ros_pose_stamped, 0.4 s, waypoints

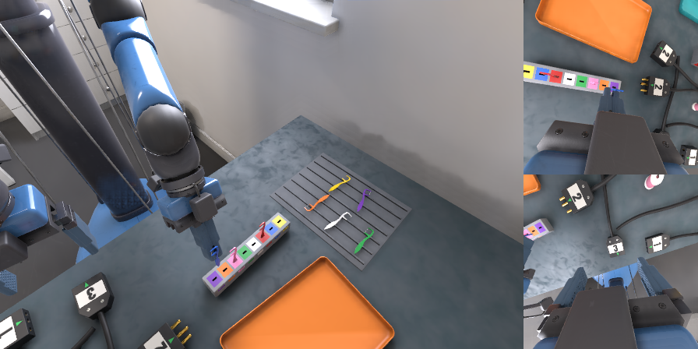R 511 -47 177, 0 0 -100, 0 -100 0, 94. L 574 157 87, 53 -5 -85, 19 -97 17, 3. Camera 806 119 547, -55 35 -76, 55 84 -1
right_pose: {position: {x: 0.5113, y: -0.0465, z: 0.1775}, orientation: {x: -1.000, y: 0.000, z: 0.000, w: 0.000}}
right_gripper: {position: 0.0940}
left_pose: {position: {x: 0.5745, y: 0.1574, z: 0.0874}, orientation: {x: 0.954, y: 0.118, z: 0.270, w: 0.057}}
left_gripper: {position: 0.0033}

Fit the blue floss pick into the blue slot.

right_pose: {position: {x: 0.5111, y: -0.0462, z: 0.1776}, orientation: {x: -1.000, y: 0.000, z: 0.000, w: 0.000}}
left_pose: {position: {x: 0.5450, y: 0.2530, z: 0.0893}, orientation: {x: 0.954, y: 0.117, z: 0.272, w: 0.052}}
left_gripper: {position: 0.0003}
